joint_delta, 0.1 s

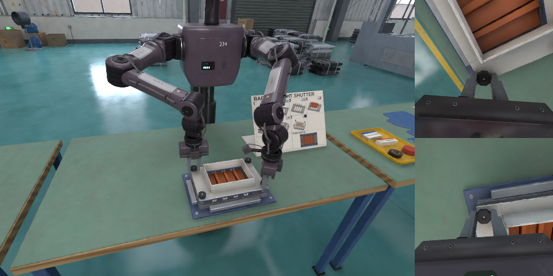R joints 83 40 -101 96 -75 -7 150, 470 -176 873, 0 0 -100, 7 100 0, 26. L joints 93 -2 -133 47 -57 30 -153, 616 69 873, 0 0 -100, -86 51 0, 26. Torso joints 769. Base. Camera 1129 -311 1449, -81 23 -54, 26 97 3

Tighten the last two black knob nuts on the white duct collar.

R498498501498500500512474 L502499497503502502493474 B500500500
